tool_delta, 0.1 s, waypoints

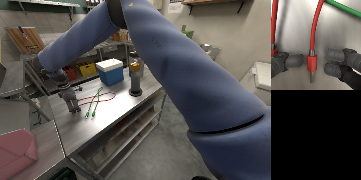R -426 501 449, 2 100 -1, 51 -2 -86, 34, tips 0 -31 157, 15 26 160, -15 25 159. Base. Camera 1342, 0 60 80, 100 0 0

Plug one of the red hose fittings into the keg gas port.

R500497506499500500493t500504501i500495500m500496500 B500500500
